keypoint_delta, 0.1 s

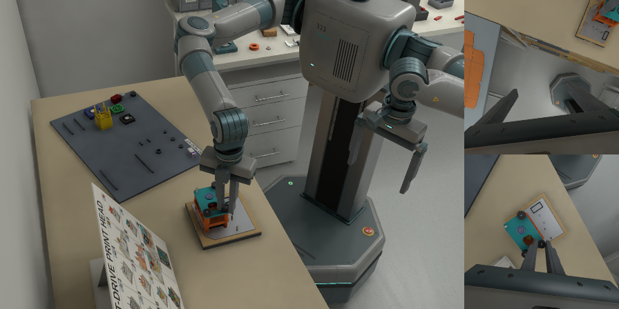R 24 942 879, 0 100 0, 93 0 -36, 20. L 375 792 859, 0 100 0, -74 0 67, 128. Base. Camera 1043, 3 66 75, 100 -4 0

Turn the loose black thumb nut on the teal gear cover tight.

R500500501518500514481500486 L500500500500500500500500500 B500500500
